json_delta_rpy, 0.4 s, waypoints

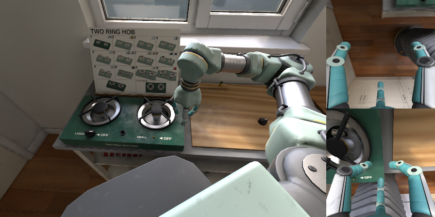R 374 -255 124, 0 2 -100, -90 -44 -1, 46, tips 0 -31 147, 27 15 146, -27 16 147. L 419 369 287, 0 0 -100, 0 -100 0, 142, tips 0 82 147, 71 -41 147, -71 -41 147. Base. Head -25 49. Camera 96 -33 562, 59 -28 -75, -43 -90 0

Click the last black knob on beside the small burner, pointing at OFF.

{"right": {"position": {"x": -55.0, "y": -163.7, "z": -0.5}, "rotation": {"roll": -0.6, "pitch": 0.3, "yaw": 1.8}, "grip": 0.32, "thumb": {"thumb_x": 0.0, "thumb_y": 0.5, "thumb_z": 0.2}, "index": {"index_x": -0.4, "index_y": -0.1, "index_z": -0.7}, "middle": {"middle_x": 0.5, "middle_y": 0.4, "middle_z": -0.6}}, "left": {"position": {"x": 0.0, "y": -0.3, "z": 0.2}, "rotation": {"roll": 0.1, "pitch": 0.0, "yaw": 0.0}}, "base": {"forward": 0.0, "left": 0.1, "turn_left": 0.0}}
